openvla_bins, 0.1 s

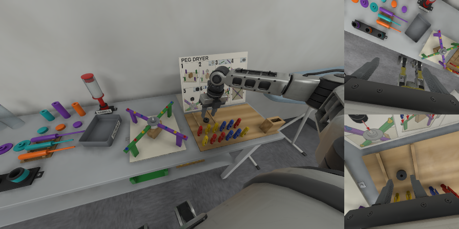R 184 0 588, 0 71 70, 97 -17 16, 44. L -371 -96 170, 0 71 71, 91 -29 29, 110. Base. Head -24 45. Camera 477, 0 -71 -71

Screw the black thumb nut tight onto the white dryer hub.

128 130 130 128 128 128 102 128 128 128 128 128 128 255 128 128 128 128 128
